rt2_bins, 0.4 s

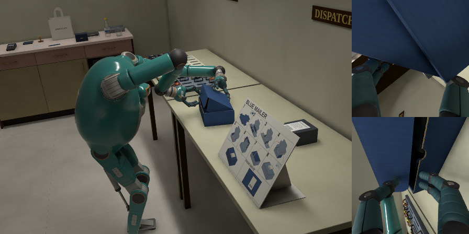R 455 49 105, 85 31 -42, -40 -14 -91, 41, tips 0 -32 145, 12 26 146, -12 26 146. L 604 81 106, -8 -96 -28, 64 17 -75, 98, tips 0 60 146, 12 -57 148, -12 -55 148. Base. Camera 363 -1896 879, -2 91 -41, 100 -2 -9

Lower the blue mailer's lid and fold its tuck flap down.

0 125 128 112 122 145 117 111 128 120 127 128 130 128 128 131 128 123 130 123 128 102 118 78 128 131 127 128 127 128 128 127 127 128 128 128
